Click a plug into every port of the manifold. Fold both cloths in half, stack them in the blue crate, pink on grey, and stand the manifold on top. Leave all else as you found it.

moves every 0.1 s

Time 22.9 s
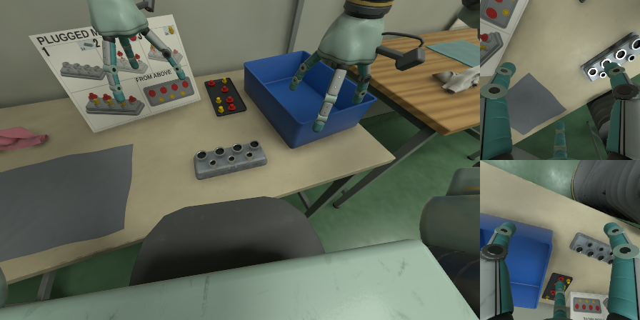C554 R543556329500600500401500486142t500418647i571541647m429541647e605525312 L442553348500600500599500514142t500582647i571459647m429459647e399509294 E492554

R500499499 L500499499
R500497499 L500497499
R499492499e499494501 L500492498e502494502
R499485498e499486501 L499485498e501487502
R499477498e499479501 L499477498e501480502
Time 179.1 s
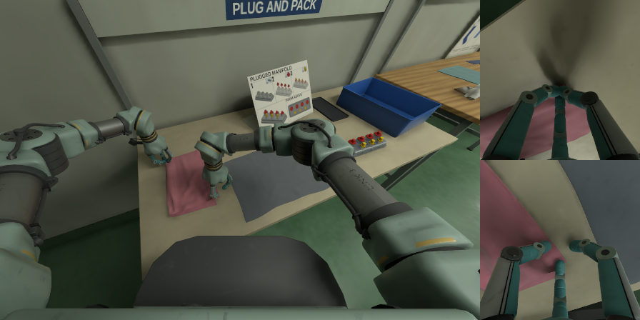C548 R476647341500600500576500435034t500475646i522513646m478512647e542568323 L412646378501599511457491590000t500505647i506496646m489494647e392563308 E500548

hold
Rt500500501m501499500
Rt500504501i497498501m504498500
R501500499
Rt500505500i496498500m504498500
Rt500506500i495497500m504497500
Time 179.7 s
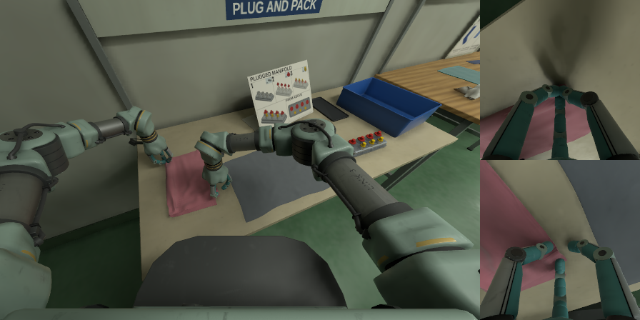C548 R476647341499600500576500435027t500479647i519511647m482511647e542568323 L412646378501599511457491590000t500505647i506496646m489494647e392563308 E500548

Rt500506500i495497500m504497500
Rt500505500i495497500m504498500
Rt500505500i495497500m504498500
Rt500505500i495497500m504498500
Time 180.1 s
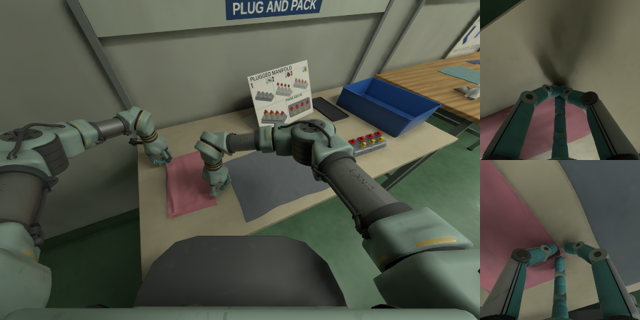C548 R476647341499600500576500435014t500486647i514508647m486508647e542568323 L412646378501599511457491590000t500505647i506496646m489494647e392563308 E500548

Rt500505500i495497500m504498500
Rt500505500i495497499m504498500
Rt500505500i495497499m504498500
Rt500505500i495497500m504498500
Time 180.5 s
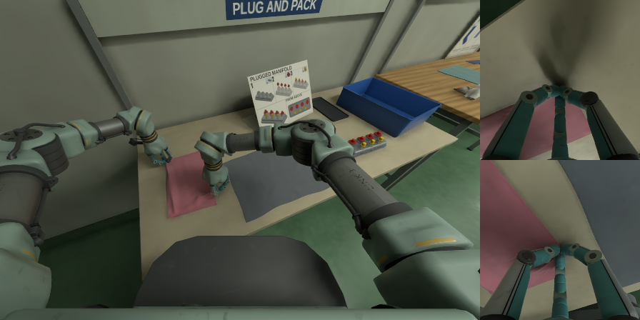C548 R476647341499600500576500435004t500491647i509506647m490506647e542568323 L412646378501599511457491590000t500505647i506496646m489494647e392563308 E500548

Rt500500499m505497500
R502501498t500500499i494496499m505496499
Rt500503499i496497498m503498499
Rt500510496i490494494m508496495
Rt500515493i484491489m514493490
Rt500517491i481488486m518490487
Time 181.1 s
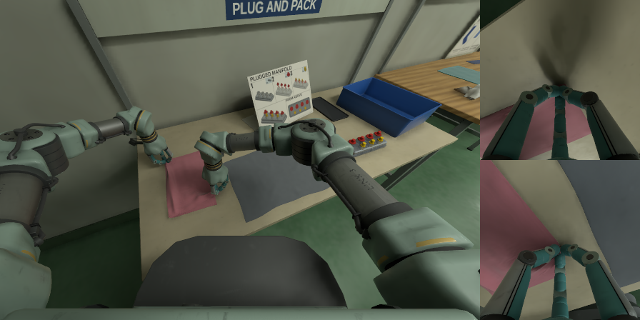C548 R476647342500600500576500435001t500492647i507505648m492505647e542568323 L412646378501599511457491590000t500505647i506496646m489494647e392563308 E500548

Rm517490488
hold
R501501498
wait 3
R500501497
hold
hold
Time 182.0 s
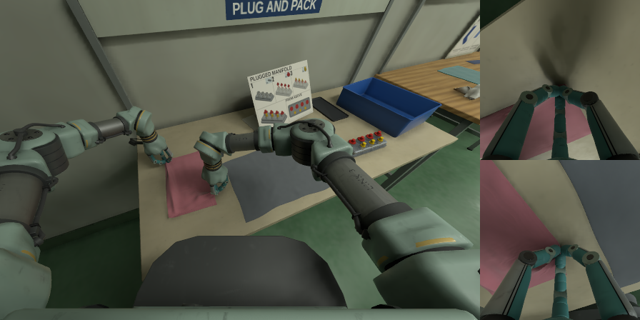C548 R476647341500600500576500435001t500492647i507506648m493505647e541568323 L412646378501599511457491590000t500505647i506496646m489494647e392563308 E500548

hold
hold
R500501498
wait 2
R499494497
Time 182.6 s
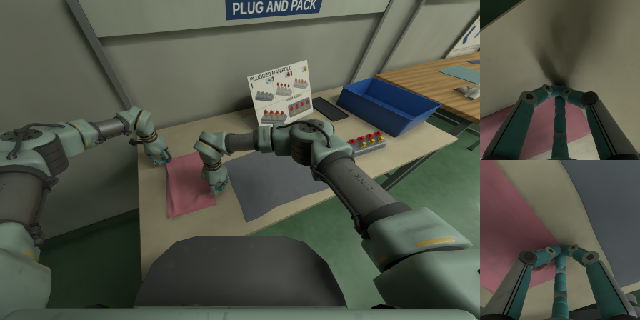C548 R476647341500600500576500435001t500492647i507506648m493505647e541568323 L412646378501599511457491590000t500505647i506496646m489494647e392563308 E500548

R495485496
R492476495
R491472495 L501498498
R491472494
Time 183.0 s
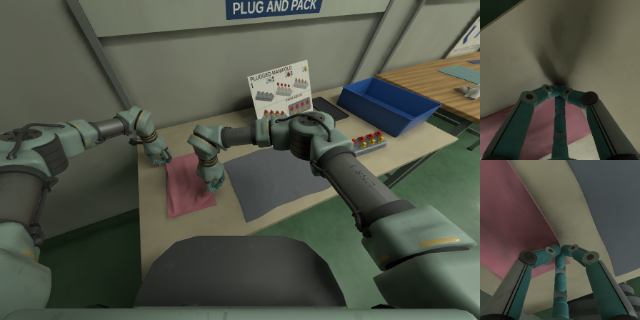C548 R473639340500600500576500435001t500492647i507506648m493505647e540563323 L412646378501599511457491590000t500505647i506496646m489494647e392563307 E500548

R492474495
R495482497e493494500
hold
R501497499
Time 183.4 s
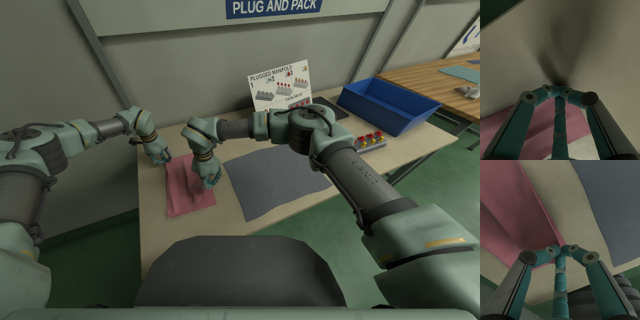C548 R471633339500600500576500435001t500492647i507506648m493505647e538559323 L412645378501599511457491590000t500505647i506496646m489494647e392563307 E500548

hold
hold
R501505494500502500500
R502512489501504500500
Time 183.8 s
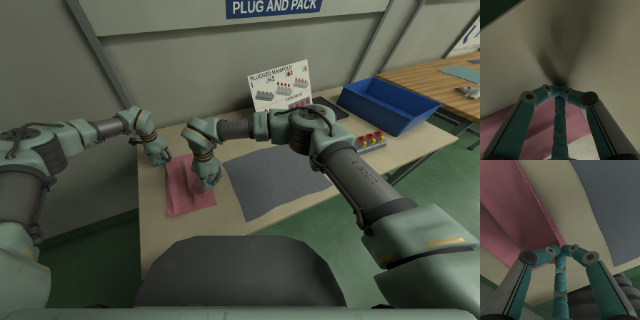C548 R471634339500600500575500434001t500492647i507506648m493505647e538559323 L412645378501599511457491590000t500505647i506496646m489494647e392563307 E500548

R503517488501504499500
R504518490
R503518494500501500500
R503519496
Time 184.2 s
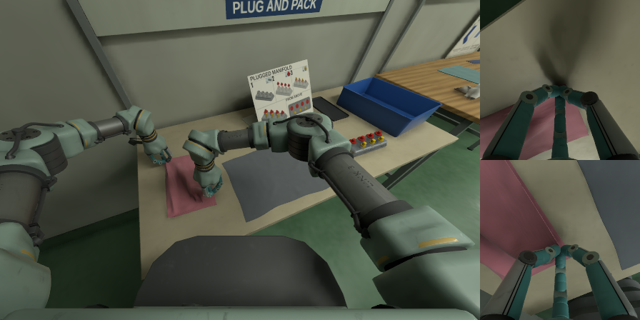C548 R471642335500600500573500432001t500492647i507506648m493505647e538564323 L412645378501599511457491590000t500505647i506496646m489494647e392563307 E500548

R503517498
R503514498
R502508498
hold
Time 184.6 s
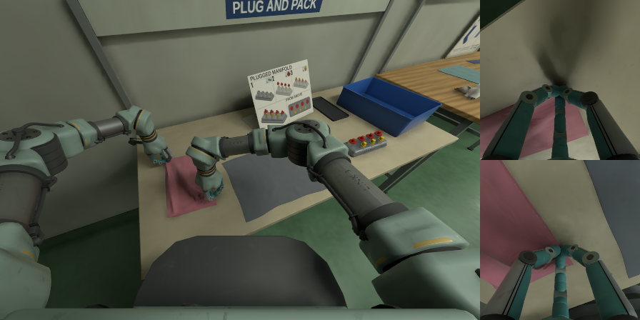C548 R472646335500600500573500432001t500492647i507506648m493505647e539568322 L412645378501599511457491590000t500505647i506496646m489494647e392563307 E500548

R501500499
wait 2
R502500499t500515492i482488487
R503500498t500507495i489492492m509494493
R504500497t500493498i504500497m496501498
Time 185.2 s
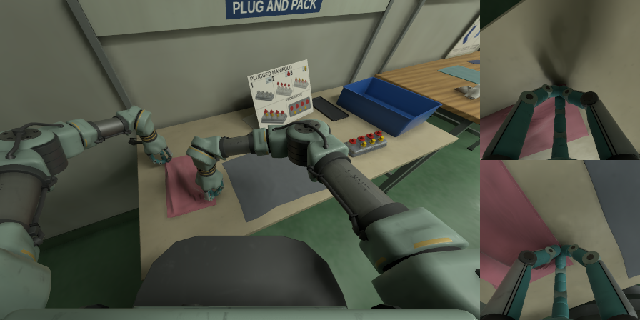C548 R472646335500600500573500432002t500492647i507505647m493505646e539568322 L412645378501599511457491590000t500505647i506496646m489494647e392563308 E500548

R504500497t500484500i514506499m486507500
R504500497t500483500i516508500m484508501
R504499497t500484501m487507502
R505499496t500488500i506504500m492505501
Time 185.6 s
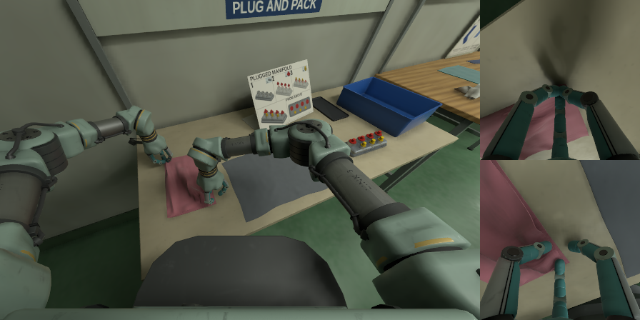C548 R473647334500600500573500431030t500476646i520511646m480511646e540568323 L412645378501599511457491590000t500505647i506496646m489494647e392563308 E500548

R504499496t500491501i502501500m495504501
R504499496t500495501m496503501
R504499497t500502499i495497498m503499499
R505499497t500510497i489494495m511494496
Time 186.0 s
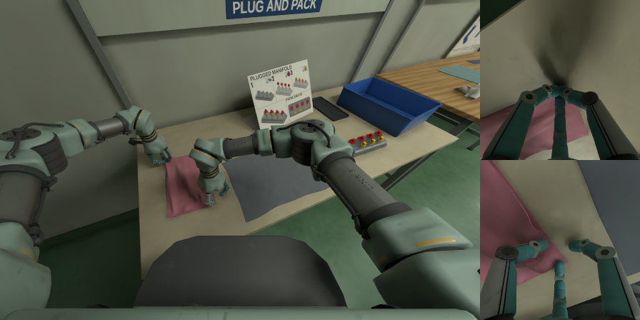C548 R475647333500600500573500432035t500470646i520511646m478512646e541568323 L412645378501599511457491590000t500505647i506496646m489494647e392563307 E500548

R505499497t500515495i484491492m517491492
R504499497
R503497497t500507499i493496498m508496497
R503488498t500492505i514508507m487508507
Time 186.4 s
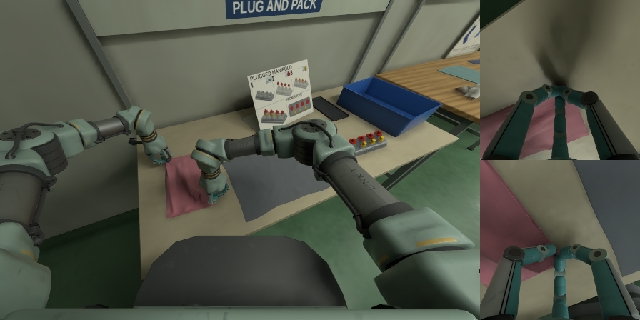C548 R476646333500600500573500431006t500484642i507504640m493504640e543568323 L412645378501599511457491590000t500505647i506496646m489494647e392563307 E500548

R504477500t500491505
R509466503
R515461505
R518463506
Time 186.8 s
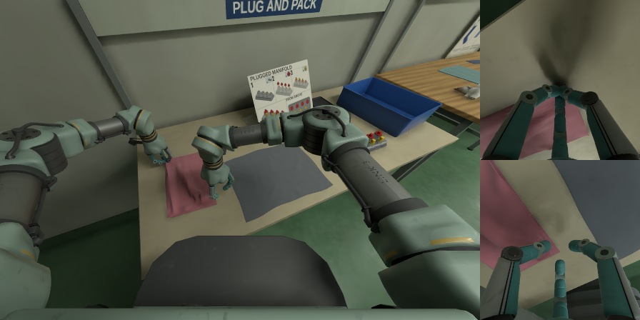C548 R479634334500600500573500432034t500475647i522512647m479513647e546560324 L412645378501599511457491590000t500505647i506496646m489494647e392563307 E500548

R516469505
R510481503
hold
hold
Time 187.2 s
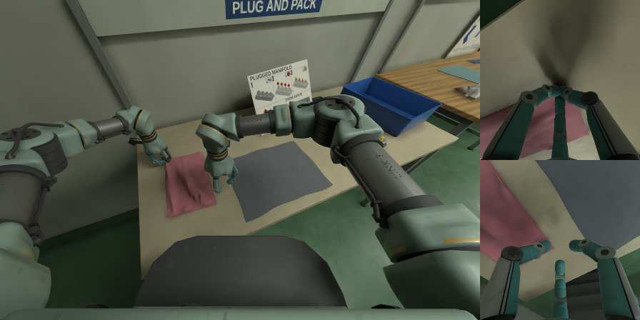C548 R482628336500600500573500432034t500475647i522513647m479513647e550555325 L412645378501599511457491590000t500505647i506496646m489494647e392563307 E500548

R501499499
hold
R502498498t500496500i503502500m496502500 Lt500486492i485509490
R501495497500496500500t500492500i506504500m493504500 Lt500496495i494504494m511506493
R500492495500491500500 Lt500515499i510495499m495497498
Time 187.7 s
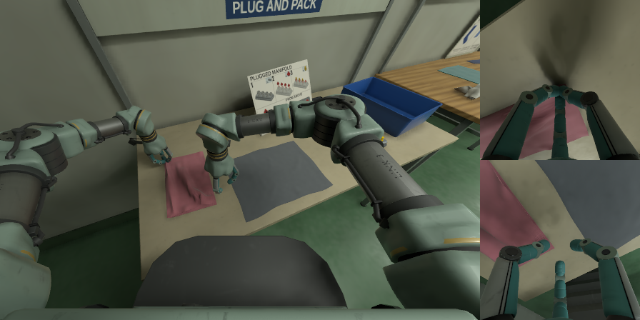C548 R482628335500600500574500432041t500471647i524514647m476514647e551554325 L412645378501599511457491590000t500505647i506496646m489494647e392563307 E500548

R498488492500486500500 Lt500523500i521488500m484490499
R498486490500483500500i502501500 Lt500526501i522487502m481488501
R498484490500481500500 Li516491502
R499484490500480500500 L499497498t500508500m493496501
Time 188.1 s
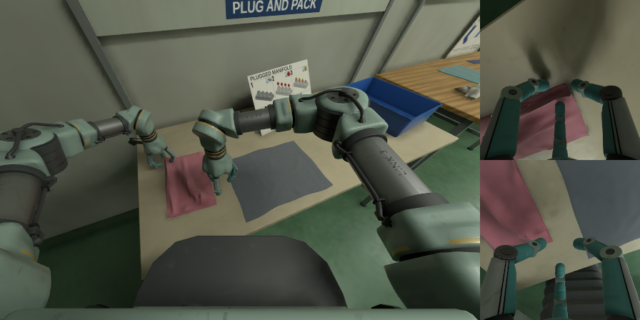C548 R482623333500600500586500449050t500467647i528516647m472517647e550550325 L412645378501599511457491590045t500531647i526485646m474485647e392563307 E500548

R498483490500480500500 L490496493
R498483490500480500500 L481492488
R498483489500481500500 L480479487
R498484489500481500500 L489465489500499500500
